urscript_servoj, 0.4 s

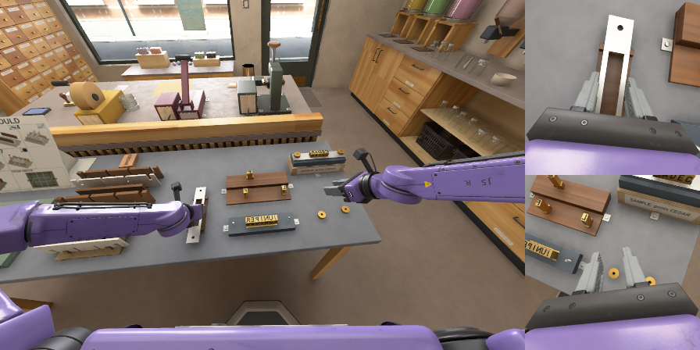R joints 169 27 -6 134 59 -9 74, 473 -234 997, 53 36 -77, 57 -82 0, 33. L joints 119 61 34 134 18 67 79, 468 246 872, 59 5 -81, 9 -100 0, 41. Torso joints 744. Base. Camera 128 -1 1458, 66 -1 -75, -1 -100 0
servoj([2.9466, 0.4645, -0.1132, 2.3437, 1.0214, -0.1528, 1.2982]) # right
rq_move(165) # right
servoj([2.0855, 1.0723, 0.6019, 2.3421, 0.3216, 1.1609, 1.3797]) # left
rq_move(143) # left
set_torso([0.744])
set_base([0.000, 0.000, 0.0000])

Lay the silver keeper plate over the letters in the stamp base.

servoj([2.9454, 0.4667, -0.1153, 2.3426, 1.0202, -0.1532, 1.2964]) # right
servoj([2.2266, 1.0786, 0.6330, 2.4146, 0.5413, 1.0406, 1.1096]) # left
rq_move(170) # left
set_base([0.000, 0.000, 0.0004])
